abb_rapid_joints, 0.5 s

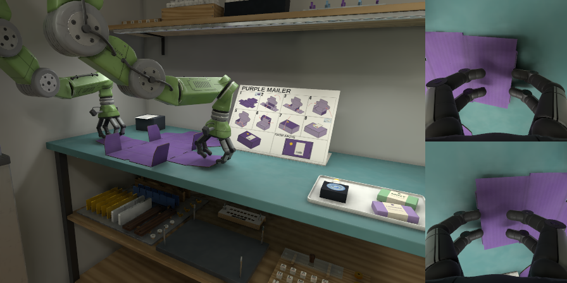R joints 16 -6 51 46 45 -114 -68, 499 -283 15, 0 14 -99, 0 99 14, 40, tips 19 -32 133, 18 24 130, -18 24 130, -18 -31 132. L joints 10 0 32 65 50 -121 -58, 502 239 15, 0 -14 -99, 1 99 -14, 41, tips 18 32 134, 18 -24 131, -18 -24 131, -18 31 133. Torso joints 833. Base. Camera -308 -733 320, 84 47 -25, 50 -87 3
T_ROB_R: MoveAbsJ [16.2,-5.8,50.5,46.1,45.1,-113.5,-68.4], vmax, fine, tool0;
T_ROB_R: g_MoveTo 39.6;
T_ROB_R: Set_thumb [18.5,-31.5,132.9];
T_ROB_R: Set_index [18.4,24.1,130.1];
T_ROB_R: Set_middle [-18.4,24.1,130.1];
T_ROB_R: Set_ring [-18.4,-31.0,132.5];
T_ROB_L: MoveAbsJ [10.4,-0.1,32.0,64.6,49.5,-121.0,-58.3], vmax, fine, tool0;
T_ROB_L: g_MoveTo 40.5;
T_ROB_L: Set_thumb [17.7,32.0,133.7];
T_ROB_L: Set_index [18.4,-24.5,130.5];
T_ROB_L: Set_middle [-18.4,-24.5,130.5];
T_ROB_L: Set_ring [-18.4,31.2,132.9];
Set_torso [832.7];
Set_base [0.0,0.0,0.0];

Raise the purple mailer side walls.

T_ROB_R: MoveAbsJ [13.2,-9.0,57.1,46.8,49.3,-119.5,-61.5], vmax, fine, tool0;
T_ROB_R: g_MoveTo 20.3;
T_ROB_R: Set_thumb [18.5,-11.4,124.6];
T_ROB_R: Set_index [18.4,24.3,130.2];
T_ROB_R: Set_middle [-18.4,24.4,130.2];
T_ROB_R: Set_ring [-18.4,-12.8,125.3];
T_ROB_L: MoveAbsJ [7.3,-2.7,38.0,65.6,54.6,-127.7,-50.3], vmax, fine, tool0;
T_ROB_L: g_MoveTo 19.9;
T_ROB_L: Set_thumb [18.7,11.0,124.4];
T_ROB_L: Set_index [18.4,-24.1,130.6];
T_ROB_L: Set_middle [-18.4,-24.1,130.6];
T_ROB_L: Set_ring [-18.4,13.1,126.3];
Set_base [-0.1,0.0,0.0];
